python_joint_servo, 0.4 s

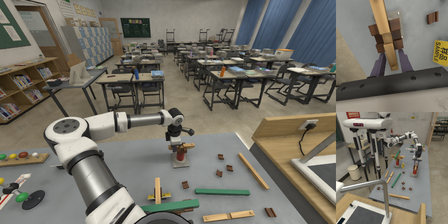R joints -48 104 97 121 81 77 19, 648 -88 142, 1 -1 -100, -100 1 -1, 32. Torso joints 675. Base. Camera 257 -10 682, 80 -9 -59, -11 -99 0
arm.servo_j([-0.839, 1.817, 1.685, 2.114, 1.416, 1.337, 0.335])
arm.gripper.move(0.032)
torso.move(0.675)
base.move(0.000, 0.000, 0.000)

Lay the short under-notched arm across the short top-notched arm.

arm.servo_j([-0.849, 1.841, 1.642, 2.114, 1.376, 1.360, 0.343])
